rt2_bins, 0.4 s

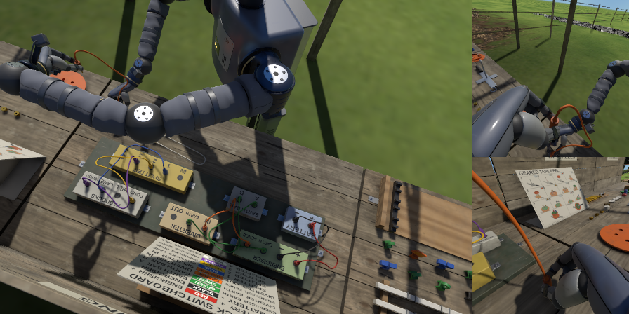R 509 -136 51, 23 69 -69, 97 -19 14, 1, tips 14 35 124, 16 58 125, 7 43 67, -10 40 60, -21 40 54. L 549 -88 398, -63 -22 -74, -34 94 0, 2, tips 15 -36 124, 15 -60 126, 7 -45 63, -10 -43 56, -22 -42 51. Base. Camera 378 626 1081, -23 -37 -90, -93 36 9

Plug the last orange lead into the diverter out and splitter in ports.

0 129 128 131 128 128 128 255 128 128 128 127 129 128 128 128 126 128 128 127 128 129 127 128 128 128 128 128 128 255 128 128 128 128 128 128 128 128 128 128 128 128 128 128 128 128 128 128
